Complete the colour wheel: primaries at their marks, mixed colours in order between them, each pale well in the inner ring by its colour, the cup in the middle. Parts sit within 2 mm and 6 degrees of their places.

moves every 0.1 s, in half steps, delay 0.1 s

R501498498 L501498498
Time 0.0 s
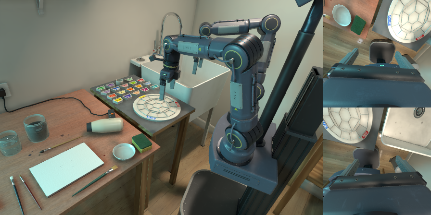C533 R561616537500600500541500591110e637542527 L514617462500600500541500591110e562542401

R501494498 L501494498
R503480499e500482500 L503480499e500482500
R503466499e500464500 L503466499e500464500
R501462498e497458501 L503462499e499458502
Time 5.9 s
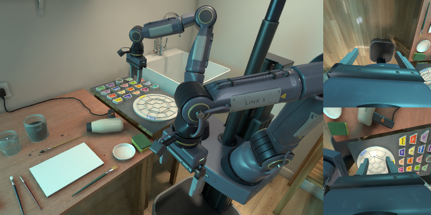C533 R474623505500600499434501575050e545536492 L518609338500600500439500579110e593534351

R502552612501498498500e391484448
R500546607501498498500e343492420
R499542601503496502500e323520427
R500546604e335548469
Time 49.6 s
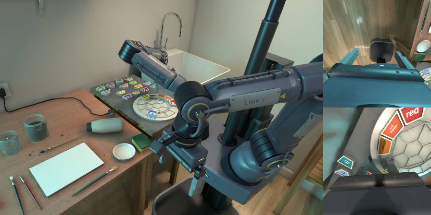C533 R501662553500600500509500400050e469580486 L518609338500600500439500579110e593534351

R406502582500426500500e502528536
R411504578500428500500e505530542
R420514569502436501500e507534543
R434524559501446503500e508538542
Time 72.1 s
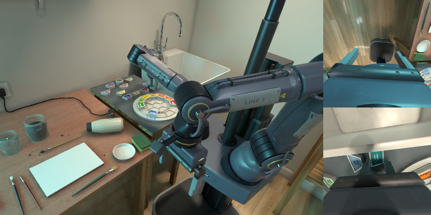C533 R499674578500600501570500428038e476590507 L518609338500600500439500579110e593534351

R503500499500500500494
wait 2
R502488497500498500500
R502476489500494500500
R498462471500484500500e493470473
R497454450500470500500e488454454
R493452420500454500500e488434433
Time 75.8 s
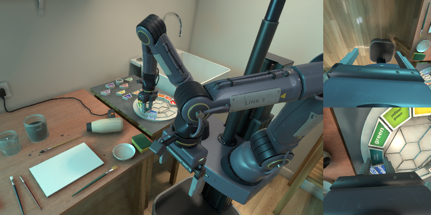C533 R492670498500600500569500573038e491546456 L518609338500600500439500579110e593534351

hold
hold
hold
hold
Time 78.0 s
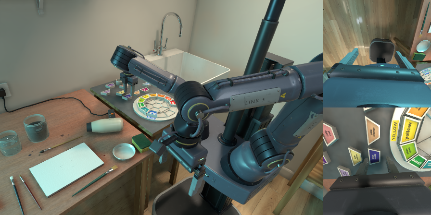C533 R460667538501600499574499432051e464581465 L518609338500600500439500579110e594534351

R499510502
hold
hold
hold
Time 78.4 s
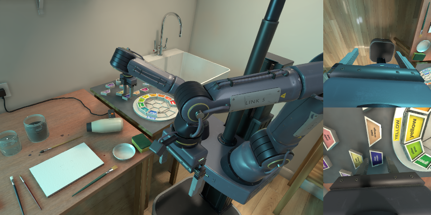C533 R460669538500600500573500431051e463582466 L518609338500600500439500579110e593534351

hold
hold
R503496499
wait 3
R502508501
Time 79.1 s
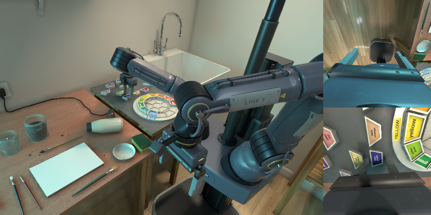C533 R460669538500600500573500431051e463582466 L518609338500600500439500579110e593534351

R502518501
R502522501
R500518500500500500483
R501512498
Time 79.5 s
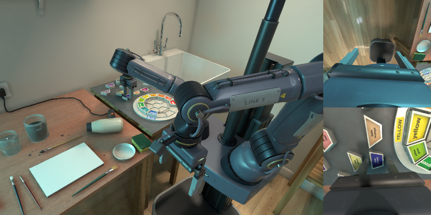C533 R459673539500600500573500431051e463584467 L518609338500600500439500579110e593534351

hold
hold
hold
hold
R502498501499500502495
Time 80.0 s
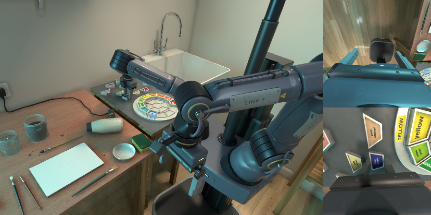C533 R459674538500600500573500431038e463584467 L518609338500600500439500579110e593534351

hold
hold
hold
R504488498
R507476495500494500500
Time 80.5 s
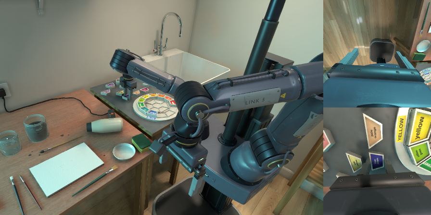C533 R459673538500600499573500431038e463584467 L518609338500600500439500579110e593534351

R517462487500478500500e510472483
R529454478500462500500e515460474
R546452464500442500500
R558456453500424500500
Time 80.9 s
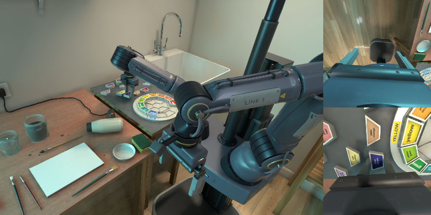C533 R465664534499600500589500454038e467574462 L518609338500600500439500579110e593534351

R565472448501414498500
R569486445501408498500e546432476
R573496443500402500500e552434482
R573498443500402500500
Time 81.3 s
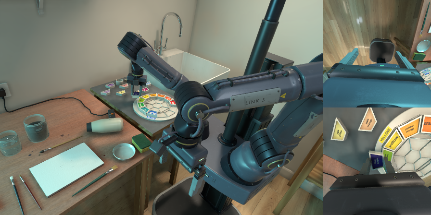C533 R478661524500600500599500511038e478558457 L518609338500600500439500579110e593534351

R572498444501402498500
R571498442501400498500
R571498442501404498500e584436507
R571498442498404499500e586444508
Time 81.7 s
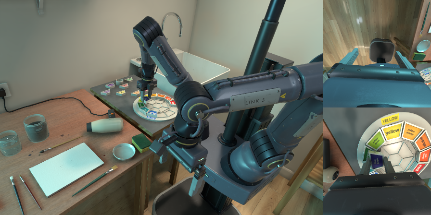C533 R493661512499600501567500574038e495543459 L518609338500600500439500579110e593534351

R571498442498402499500e582454506
R569500445500406500500e573466498
R560504452500416500500
R548508461501432498500
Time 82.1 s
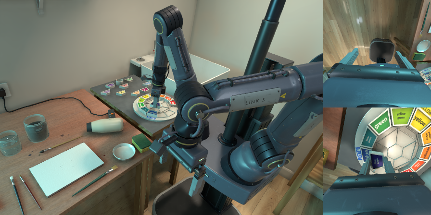C533 R508661500499600500504500600038e511535460 L518609338500600500439500579110e593534351

R535512472501452498500
R522512485500472500500
R511508493500486500500
R504502498
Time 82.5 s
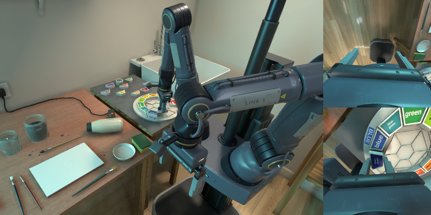C533 R514663495500600500473500596038e515533463 L518609338500600500439500579110e593534351

hold
hold
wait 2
R502500501
R501502503
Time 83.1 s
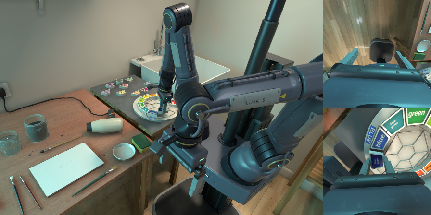C533 R514664494500600500472500596038e515533463 L518609338500600500439500579110e593534351

hold
hold
hold
R504508500
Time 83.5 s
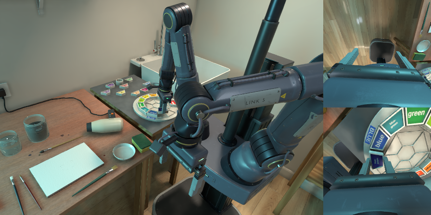C533 R514664495500600500472500596038e515533464 L518609338500600500439500579110e593534351

R505518499498500499500
R507524500
R502522501
R499516502e508506542
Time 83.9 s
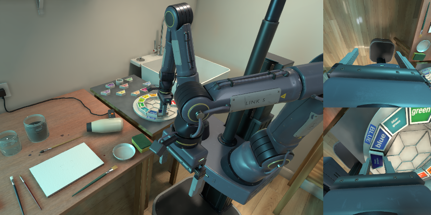C533 R515668494500600499472501596038e519534477 L518609338500600500439500579110e593534351

R499510502502500501510e497506521
R500506500502500501506
R501502498499500502500
hold
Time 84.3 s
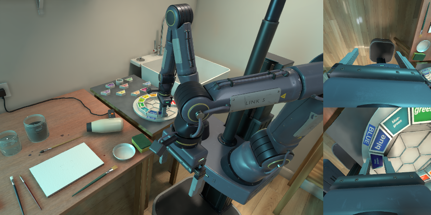C533 R514670495500600500472500596048e518535479 L518609338500600500439500579110e593534351

hold
hold
hold
hold
R508496498499500497500e486500485
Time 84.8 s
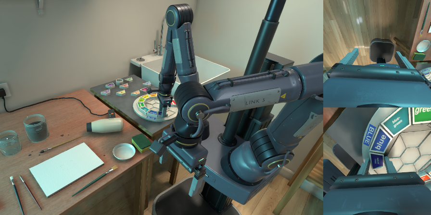C533 R514670494500600500472500596044e518535480 L518609338500600500439500579110e593534351

R508490498e475498463
R499482502500500500506e477496447
R487472511501506503500e474498429
R476464521501518503500e466504423
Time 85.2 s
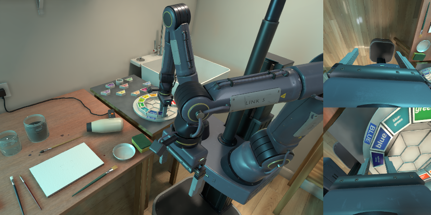C533 R514667495500600499474501596044e513534469 L518609338500600500439500579110e593534351

R460470537500534500500
R444484553498550499500
R429494567497564501500e433532507
R415498578499576502500
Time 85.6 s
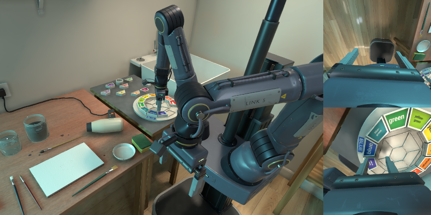C533 R504663503500600499501501600050e502539463 L518609338500600500439500579110e593534351

R405500584500582500500
R404500585499584502500
R404498585498584503500e411582511
R403498587498586503500e417586516
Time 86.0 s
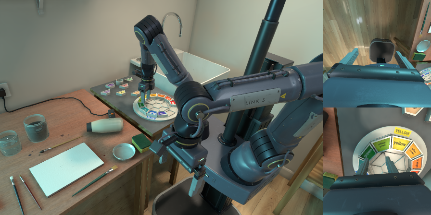C533 R483663521499600498558502581050e482554464 L518609338500600500439500579110e593534351

R400498588499586502500e429588526
R404498585501584503500e446582533
R403498587501586503500e455582541
R406496586502584504500e466580550
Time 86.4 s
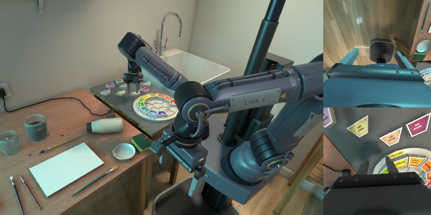C533 R462663539498600498595503531050e468573471 L518609338500600500439500579110e594534351

R404496590502586504500e477580560
R403494587502584504500e487578571
R408496583502580504500e499574578
R415498578502574504500e513570586
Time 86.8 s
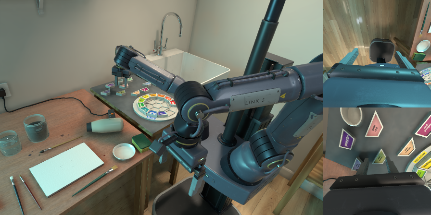C533 R441663557497600501595503469050e465591486 L518609338500600500439500579110e594534351

R433508563502560504500e520564581
R448518550502546504500
R467522529502528504500
R484518516503514502500
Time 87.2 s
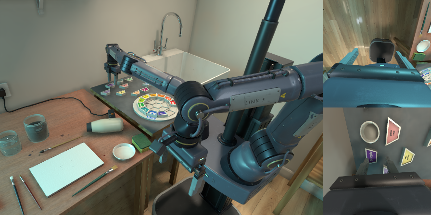C533 R427667569497600502575504434050e470603502 L518609338500600500439500579110e594534351

R494508506
R499500502
R500496500501500503500
hold
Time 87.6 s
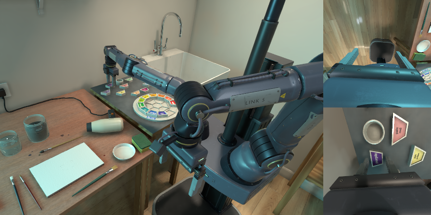C533 R426669570496600503573505431050e470604502 L518609338500600500439500579110e594534351

hold
R502504501
R502514501
R500518500
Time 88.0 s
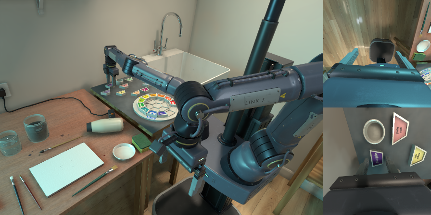C533 R426671571496600503572505431050e470605503 L518609338500600500439500579110e594534351

R500518500502500501484
R503510499
R501504498500500500500
hold
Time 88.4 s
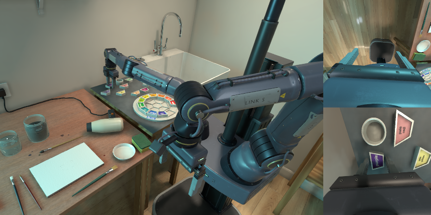C533 R425673571496600504572506431038e470607503 L518609338500600500439500579110e594534351

hold
hold
R503498499500500500494
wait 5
R504498498
hold
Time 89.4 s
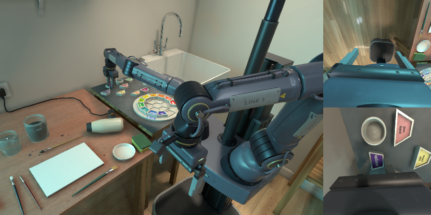C533 R425673571496600504572505431038e470607503 L518609338500600500439500579110e594534351

hold
hold
R502488501
R504474500
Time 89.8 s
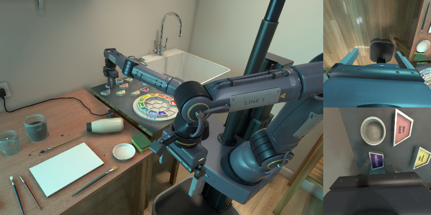C533 R426673570496600503572505431038e470606503 L518609338500600500439500579110e594534351

R513460494502492501500
R523452484500480500500
R541450469500462500500e480446447
R562454457500444500500
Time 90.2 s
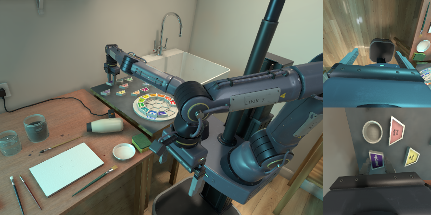C533 R432663566495600503585506448038e467597495 L518609338500600500439500579110e594534351

R583468442500426500500e496408428
R601484429500412500500
R608496422499404497500
R609498420499400497500
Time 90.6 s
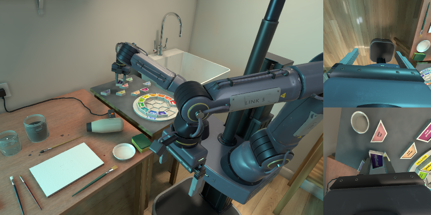C533 R452660551494600500599506509038e469577481 L518609338500600500439500579110e593534351

R607498423499402497500
R611498424501402498500e549418471
R611498424501402498500e558420476
R609498424499402497500e570420487
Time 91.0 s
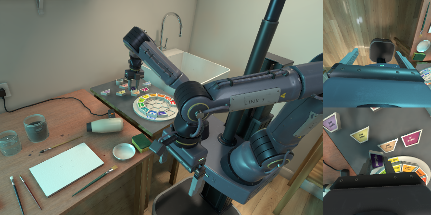C533 R473660537495600497574506567038e480558474 L518609338500600500439500579110e593534351

R609498424499402497500e584422495
R608498426498404499500e593426499
R608498426500404500500e606428504
R606496430500406500500e609438503
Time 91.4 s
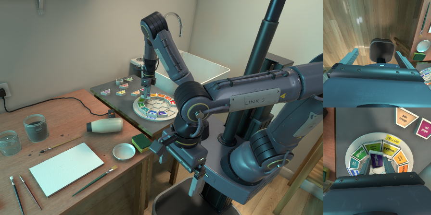C533 R498660519499600494504506600038e500542474 L518609338500600500439500579110e593534351

R592498438501418498500e586456495
R581500445501428498500e543478478
R572500452501434498500e505492464
R574502453501434498500e496496463
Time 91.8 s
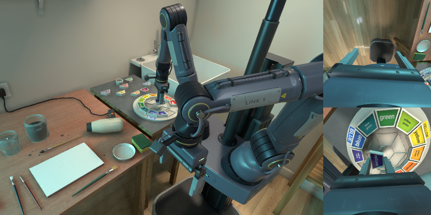C533 R515660508503600495452505588038e512535471 L518609338500600500439500579110e593534351

R569506457500438500500e506496478
R552512466500452500500
R531514479498470499500
R517510491
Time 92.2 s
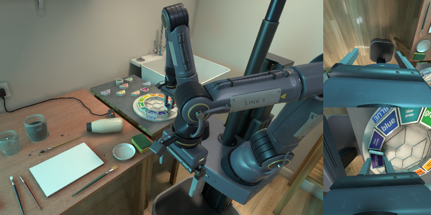C533 R525663501504600496428506569038e514534470 L518609338500600500439500579110e593534351

R506502497500496500500
hold
hold
R501500503
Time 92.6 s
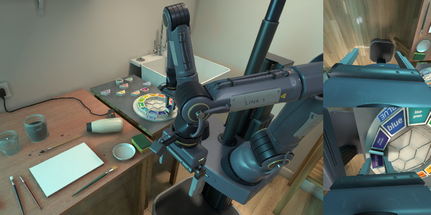C533 R525663501504600496427506569038e515534470 L518609338500600500439500579110e593534351

hold
R503506502
R503516502
R506522501
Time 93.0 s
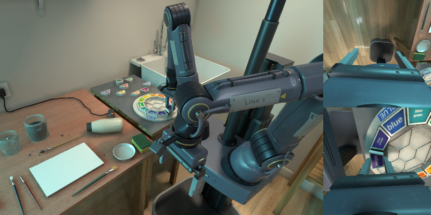C533 R525665502504600496428506569038e518534475 L518609338500600500439500579110e593534351

R504524500
R499520502
R496516502502500501500
R499510502502500501510
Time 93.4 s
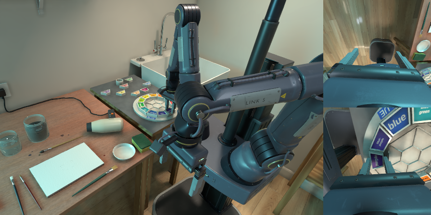C533 R525669502504600496427505569038e529535487 L518609338500600500439500579110e593534351

R502504501500500500506
hold
hold
hold
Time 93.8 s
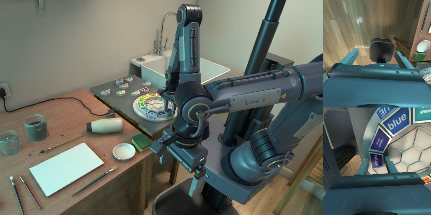C533 R525670502504600496427505569044e530535488 L518609338500600500439500579110e593534351

hold
hold
hold
R503488499
R503478499500500500506
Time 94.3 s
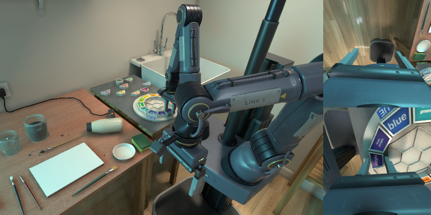C533 R526668502504600496427505569044e528535486 L518609338500600500439500579110e593534351

R503474499e411498425
R497470505
R484474523501500503500
R474482541e481504489
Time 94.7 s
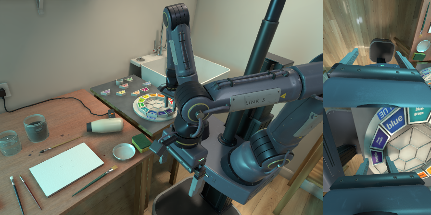C533 R523663505504600497428505569050e513535472 L518609338500600500439500579110e593534351

R472490548e498504515
R472496548502500501500e512502530
R473500547e520500537
R475500548e496508528
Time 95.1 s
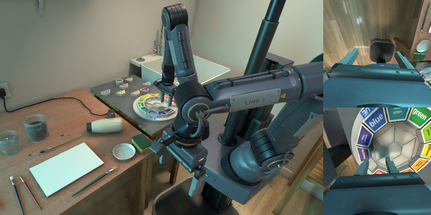C533 R518662514503600497428504569050e515535477 L518609338500600500439500579110e593534351

R466498559502500501500e447526516
R448498585e418542522
R435500603501500503500e416554532
R432502613502500504500e421562540
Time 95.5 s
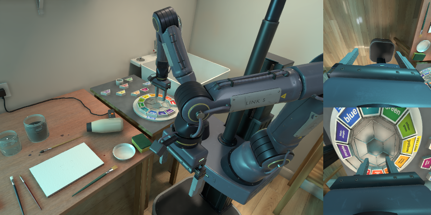C533 R507662531503600498428503569050e500544482 L518609338500600500439500579110e593534351

R433500611502500504500e432564541
R433500611502500504500e443566546
R436506606502500504500e453568549
R447518592e462566550
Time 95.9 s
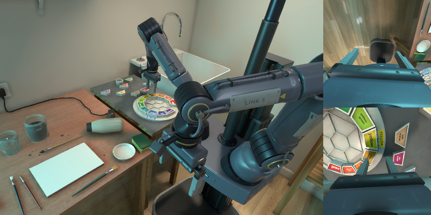C533 R490664556501600499427501569050e487558492 L518609338500600500439500579110e593534351

R459526571503500502500e472560544
R473524547e483544529
R488516525e491526516
R496506511
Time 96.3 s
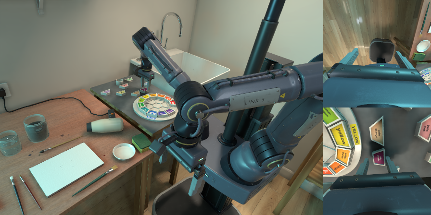C533 R485669565500600500427500569050e482568499 L518609338500600500439500579110e593534351

hold
hold
hold
R503506499
R504516500
